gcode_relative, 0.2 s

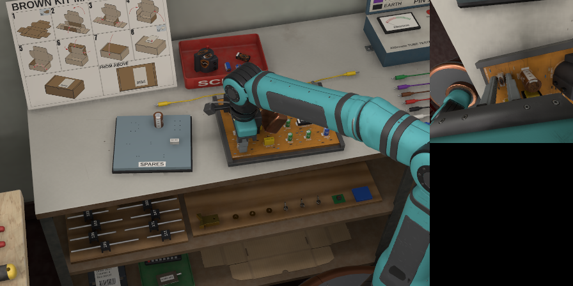R 470 293 837, 0 0 -100, 100 3 0, 20. Camera -687 559 2287, 62 -10 -77, -16 -99 1

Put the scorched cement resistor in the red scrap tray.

G91 G1 X0.0 Y0.0 Z0.0 A0.2 B0.0 C-0.2 S20.3
